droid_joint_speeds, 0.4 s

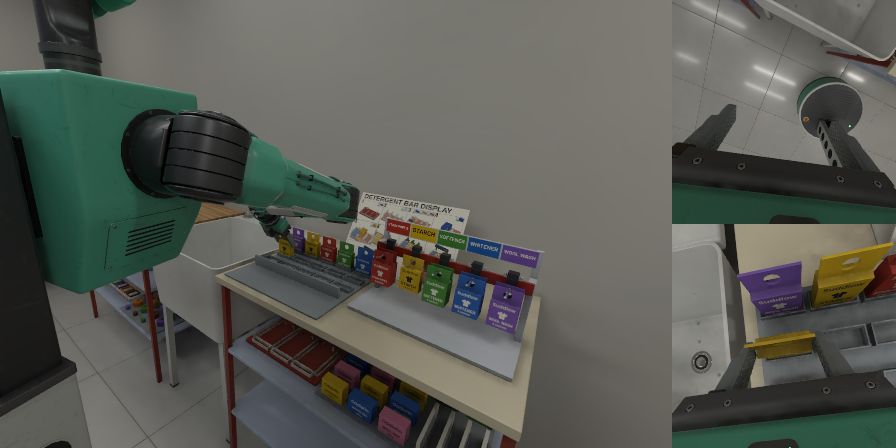R joints 72 12 -94 82 -142 79 92, 696 2 73, 56 -13 -82, -24 -97 0, 70. L joints 110 90 -86 117 102 -112 29, 401 503 375, 0 0 -100, 0 -100 0, 110. Torso joints 737. Base. Camera -276 -592 481, 89 35 -28, 38 -92 6

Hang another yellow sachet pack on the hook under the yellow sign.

[0.00, 0.00, 0.00, -0.01, 0.00, 0.00, -0.01, 0.39, 0.00, 0.00, 0.00, 0.00, 0.00, 0.00, 0.00, 0.00, 0.000, 0.000, 0.000, 0.000]
